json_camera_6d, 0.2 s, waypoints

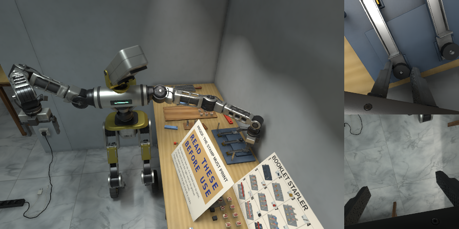R -586 81 962, -3 78 63, 99 -7 14, 110. L 463 206 1298, -3 78 62, 45 -55 71, 31. Base. Camera 1009, 4 -78 -63
{"right": {"position": [-0.586, 0.081, 0.962], "rotation": [-0.156, -0.622, 0.767, 0.987, -0.071, 0.144], "gripper": 0.110}, "left": {"position": [0.463, 0.206, 1.298], "rotation": [-0.892, -0.306, 0.333, 0.451, -0.546, 0.707], "gripper": 0.031}, "base": [0.000, 0.000, 0.000]}

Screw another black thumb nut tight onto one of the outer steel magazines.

{"right": {"position": [-0.586, 0.081, 0.962], "rotation": [-0.156, -0.622, 0.767, 0.987, -0.071, 0.144], "gripper": 0.110}, "left": {"position": [0.463, 0.200, 1.294], "rotation": [-0.978, -0.154, 0.139, 0.204, -0.606, 0.768], "gripper": 0.031}, "base": [0.000, 0.000, 0.000]}
